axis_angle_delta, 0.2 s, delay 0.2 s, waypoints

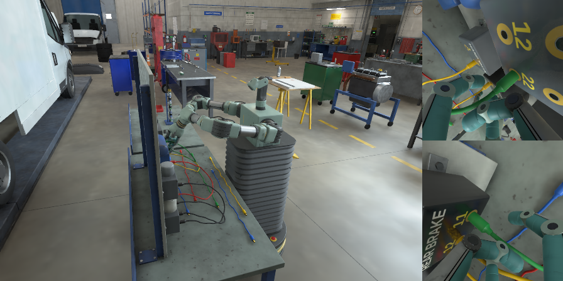R 630 -244 127, 50 8 -86, -86 4 -50, 48, tips 0 28 103, 30 16 145, -30 16 145. L 628 -33 290, 50 -29 -82, 87 17 47, 31, tips 0 -28 103, 18 -11 146, -18 -11 147. Base. Camera 799 1439 973, -27 -87 -42, -96 29 1

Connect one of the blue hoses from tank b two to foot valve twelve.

right position: 0.1 0.0 -0.1; rotation: -0.07 -0.49 0.87 0.1; gripper: 3.1; thumb: 0.0 0.0 0.0; index: -1.1 -0.5 0.1; middle: 1.2 -0.5 0.2
left position: 0.0 0.0 0.0; rotation: -0.18 0.89 -0.41 0.9; gripper: 3.1; thumb: 0.0 0.0 0.0; index: 0.0 0.0 0.0; middle: 0.0 0.0 0.0
base: 0.0 0.0 0.0
